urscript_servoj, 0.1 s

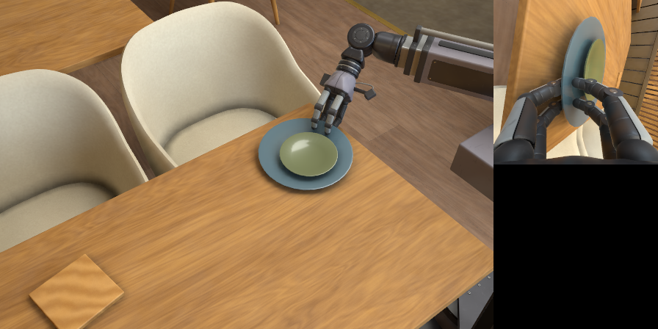R joints -29 10 4 54 -86 -87, 405 420 33, -32 74 -59, -23 54 81, 3, tips 19 -17 146, 18 2 143, -18 2 143, -18 -17 146. Torso joints 597. Camera -328 1168 972, 57 -40 -72, -58 -82 0
servoj([-0.5006, 0.010, 0.004, 0.9408, -1.4932, -1.5154])
rq_move(250)
set_thumb([0.019, -0.017, 0.146])
set_index([0.018, 0.002, 0.143])
set_middle([-0.018, 0.002, 0.143])
set_ring([-0.018, -0.017, 0.146])
set_torso([0.597])

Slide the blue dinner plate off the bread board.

servoj([-0.5005, 0.010, 0.004, 0.9416, -1.4942, -1.5159])
rq_move(245)
set_thumb([0.019, -0.017, 0.145])
set_index([0.018, 0.003, 0.143])
set_middle([-0.018, 0.003, 0.143])
set_ring([-0.018, -0.016, 0.145])
